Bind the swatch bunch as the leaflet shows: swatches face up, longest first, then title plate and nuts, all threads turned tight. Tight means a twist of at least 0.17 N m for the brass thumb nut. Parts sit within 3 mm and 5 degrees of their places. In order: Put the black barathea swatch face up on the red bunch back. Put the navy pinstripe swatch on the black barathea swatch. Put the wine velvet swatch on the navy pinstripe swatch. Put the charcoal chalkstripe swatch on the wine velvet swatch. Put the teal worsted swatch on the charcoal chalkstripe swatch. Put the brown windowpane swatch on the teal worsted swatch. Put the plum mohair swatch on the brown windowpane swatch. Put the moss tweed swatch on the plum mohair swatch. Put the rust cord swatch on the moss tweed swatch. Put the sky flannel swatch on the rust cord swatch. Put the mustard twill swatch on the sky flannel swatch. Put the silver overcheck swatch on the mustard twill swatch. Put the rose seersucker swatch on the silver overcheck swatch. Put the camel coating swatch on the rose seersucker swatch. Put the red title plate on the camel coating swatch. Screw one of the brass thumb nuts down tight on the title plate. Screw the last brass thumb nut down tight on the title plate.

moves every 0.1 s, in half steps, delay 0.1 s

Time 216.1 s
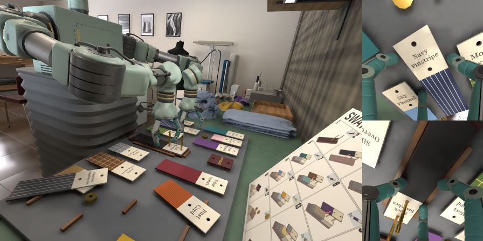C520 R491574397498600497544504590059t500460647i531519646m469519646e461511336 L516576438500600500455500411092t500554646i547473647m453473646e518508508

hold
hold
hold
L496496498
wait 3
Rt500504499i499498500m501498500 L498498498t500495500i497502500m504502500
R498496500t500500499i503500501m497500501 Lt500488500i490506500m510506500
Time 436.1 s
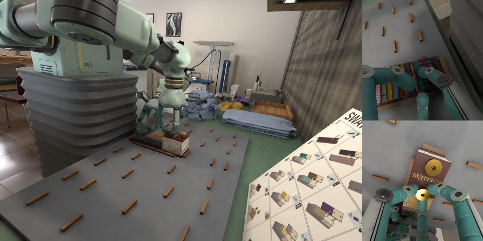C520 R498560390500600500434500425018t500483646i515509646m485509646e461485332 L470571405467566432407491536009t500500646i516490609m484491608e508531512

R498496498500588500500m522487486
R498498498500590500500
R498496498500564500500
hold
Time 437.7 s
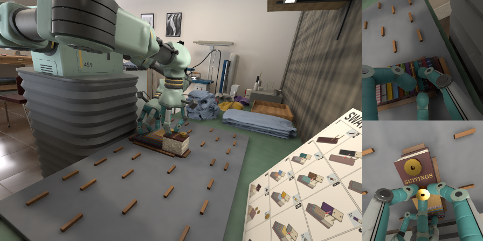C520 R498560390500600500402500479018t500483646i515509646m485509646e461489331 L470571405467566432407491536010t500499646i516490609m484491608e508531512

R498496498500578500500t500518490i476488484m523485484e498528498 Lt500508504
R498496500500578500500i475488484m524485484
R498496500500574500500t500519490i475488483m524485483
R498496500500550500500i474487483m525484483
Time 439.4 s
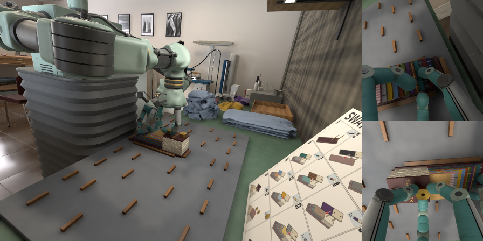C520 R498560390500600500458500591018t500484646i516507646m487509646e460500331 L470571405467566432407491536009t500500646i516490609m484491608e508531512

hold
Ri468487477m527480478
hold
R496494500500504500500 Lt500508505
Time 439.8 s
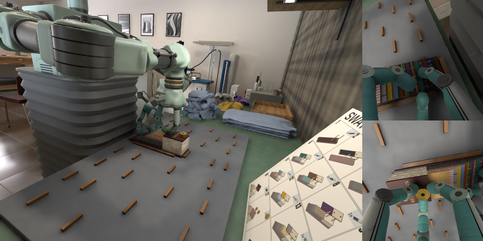C520 R498560390500600500460500592018t500484646i516508646m486509646e460501331 L470571405467566432407491536010t500500646i516490609m484491608e508531512

R498494500500518500500
R498494500500536500500i468488477m526479478
R498496500500548500500 Lt500509504
R498496500500554500500
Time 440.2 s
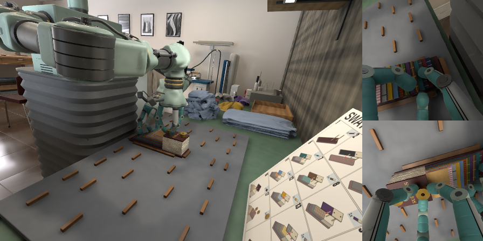C520 R498560390500600500477500597018t500483646i515508646m486509646e460502331 L470571405467566432407491536010t500499647i516490609m484491608e508531513

R498494500500554500500
R498494500500550500500
R498496500500534500500
R498494500500518500500
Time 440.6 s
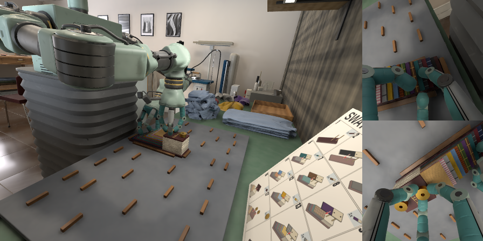C520 R498560390500600500506500600018t500483646i515508646m486509646e460505332 L470571405467566432407491536009t500500646i516490609m484491608e508531512

hold
hold
hold
R498494500500520500500 Lt500508505
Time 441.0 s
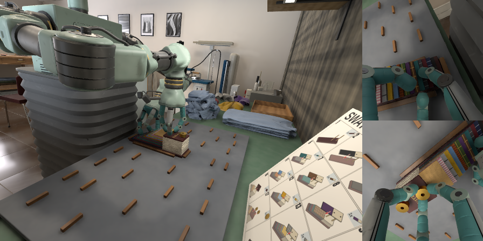C520 R498560390500600500509500600018t500483646i515508646m486509646e460505332 L470571405467566432407491536009t500500646i516490609m484491608e508531512

R498494500500538500500
R498496500500552500500
R498496500500556500500i467489477m526479478
R498496500500556500500 Lt500508504
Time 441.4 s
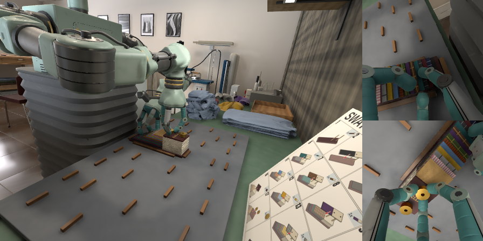C520 R498560390500600500535500594018t500483646i516507646m486509646e459507332 L470571405467566432407491536010t500499646i516490609m484491608e508531513

R498494500500554500500
R498494500500538500500
Ri467490477m525477478
hold
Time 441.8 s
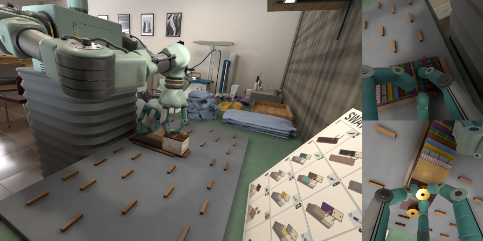C520 R498560390500600500556501583018t500483646i516507646m487510646e459509332 L470571405467566432407491536009t500500646i516490609m484491608e508531512

hold
R498494500500498500500t500518490i475489484m521484485
R498494500500494500500t500506497i490497496m507493496
R498494500500492500500t500499500i500501500m499500500
R498494500500490500500t500498500i501502500m498501500
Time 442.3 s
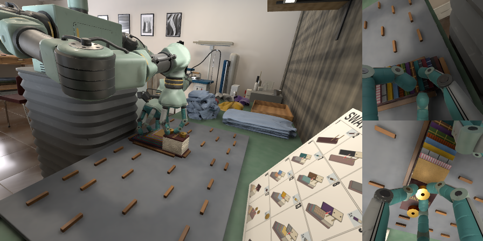C520 R498560390500600499554501584019t500482646i517507646m486510646e459509333 L470571405467566432407491536009t500500646i516490609m484491608e508531512

R496496500500490500500t500498500i502502500m497501500
R496494498500490500500t500497499i503502499m497502499
R498488498500490500500t500488500i510507500m489506500
R498478498500490500500t500480500i516511500m482509500 L496516502
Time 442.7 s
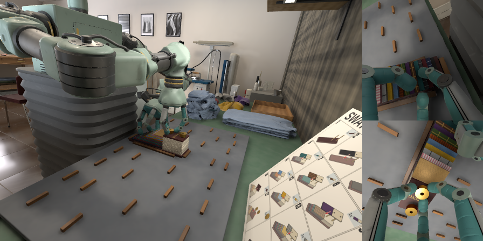C520 R498559390500600499549501587026t500479646i519509646m483512646e460507332 L470571405467566432407491536009t500500646i516490609m484491608e508531512

R498476498500486500500t500475501i522514501m477512501 L496506502
R498476498500480500500t500477500i521513500m478512500 L498490504
R494480490500478500500i515509500 L500468508504500502500
R488480480500480500500 L504446518
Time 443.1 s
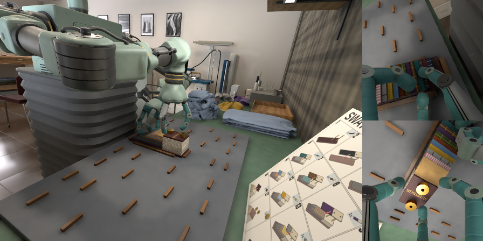C520 R498556390500600499540501592081t500451647i542523647m459524647e460504332 L470570406467567433407490536012t500504649i516490609m484491608e509530512

R478482460500490500500t500497500m496502500 L517440542t500496498
R467484438500500500500 L531448568t500494497
R457484417500510500500m499500500 L541458587t500494497
R451482403500514500500 L549464597
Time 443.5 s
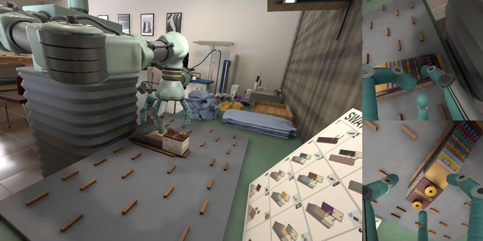C520 R494553382500600499535501594092t500446647i547526647m453527647e454501323 L474561415467567434407489536011t500502648i516490609m484491608e507519525

R449480395500516500500 L549466601
R447480391500514500500e413494423 L549468599
R447482391500514500500 L545470591
R447482393500516500500 L539474580
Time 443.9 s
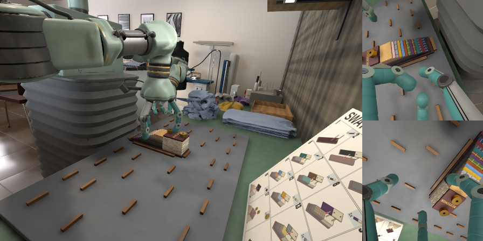C520 R486549363500600500544500590092t500446647i547526647m453527647e438500308 L483555433467567433407490536010t500501647i516490609m484491608e496506544

R447482393500516500500 L527478558
R447482395500516500500 L516486538
R451484401500514500500 L506494518
R457484413500512502500
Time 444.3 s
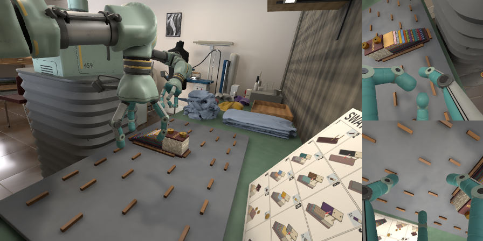C520 R477547343501600500552500585092t500446647i547526647m453527647e421497298 L488552443467567433407489536010t500501647i516490609m484491608e490501550

R467488436500508502500
R477492458500506500500 L498498500
R488494478
hold
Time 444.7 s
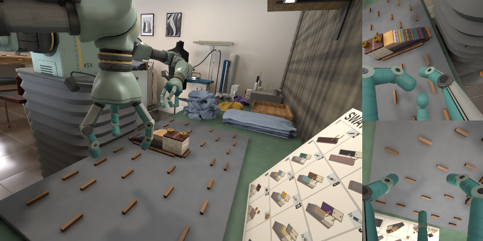C520 R472545332500600500557500582092t500446647i547526647m453527647e412496295 L488552444466567434407489536010t500501647i516490609m484491608e490501550

hold
hold
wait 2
R498500502
hold
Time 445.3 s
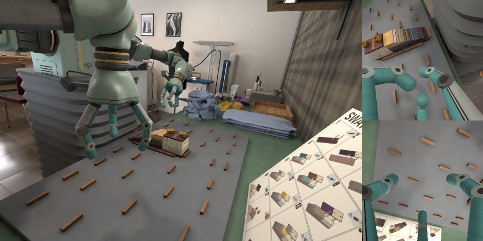C520 R471545331500600500557500582092t500446647i547526647m453527647e412496295 L488552444466567434407489536010t500501647i516490609m484491608e490501550

R498500502
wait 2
L498498498t500504501i501500503m499499504
Lt500523507i509496521m492495521
Lt500546508i529484537m471483537
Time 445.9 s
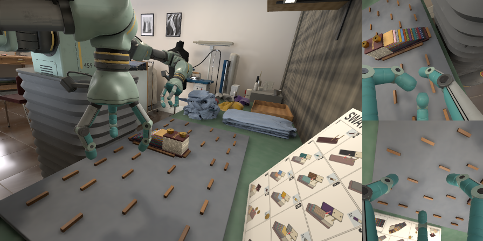C520 R471545332500600500557500582092t500446647i547526647m453527647e412496295 L488552443466567434407489536012t500503648i517490611m483490610e491501550

Lt500564502i543475534m457475534
Lt500557495i546473518m454474518
Lt500539491i530483503m470483503
Li514492498m485492498
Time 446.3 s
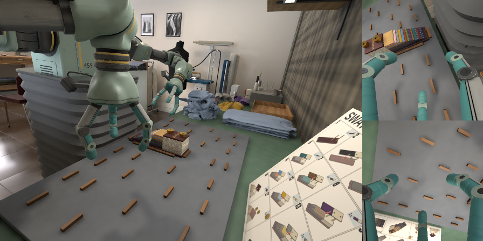C520 R471545332500600500557500582092t500446647i547526647m453527647e412496295 L488552443466567434407489536128t500571651i563464649m438464648e491501550

hold
Lt500502499
hold
hold
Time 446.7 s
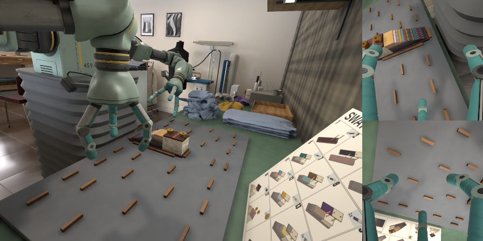C520 R471545332500600500557500582092t500446647i547526647m453527647e412496295 L488552443466567434407489536142t500582646i570459647m429459647e491501550

hold
hold
hold
hold
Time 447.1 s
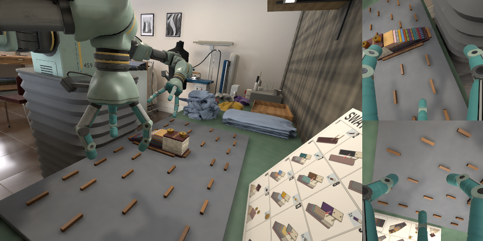C520 R471545332500600500557500582092t500446647i547526647m453527647e412496295 L488552443466567434407489536142t500582647i571459647m429459647e491501550

hold
hold
hold
hold
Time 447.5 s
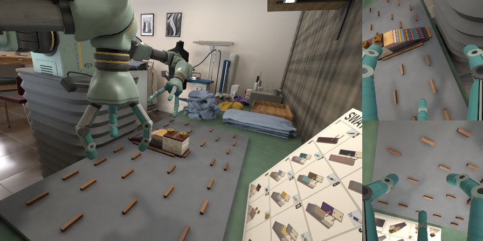C520 R471545332500600500557500582092t500446647i547526647m453527647e412496295 L488552443466567434407489536142t500582647i571459647m429459647e491501550

done
